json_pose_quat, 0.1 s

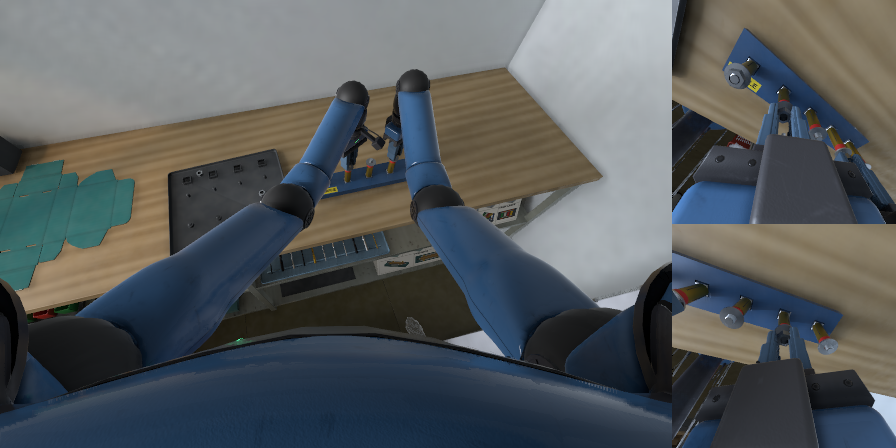R 686 -194 113, -1 0 -100, 69 -73 0, 18. L 651 -47 112, 1 0 -100, 68 -73 0, 18. Base. Camera 95 -1 756, 47 -1 -88, -2 -100 0
{"right": {"position": [0.686, -0.194, 0.113], "rotation": [0.001, -0.929, -0.369, 0.002], "gripper": 0.018}, "left": {"position": [0.651, -0.047, 0.112], "rotation": [0.000, -0.930, -0.367, -0.003], "gripper": 0.018}, "base": [0.000, 0.000, 0.000]}

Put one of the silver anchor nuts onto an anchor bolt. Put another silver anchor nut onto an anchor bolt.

{"right": {"position": [0.686, -0.195, 0.113], "rotation": [-0.004, -0.992, -0.129, 0.000], "gripper": 0.000}, "left": {"position": [0.651, -0.047, 0.111], "rotation": [-0.001, -0.992, -0.127, -0.003], "gripper": 0.000}}
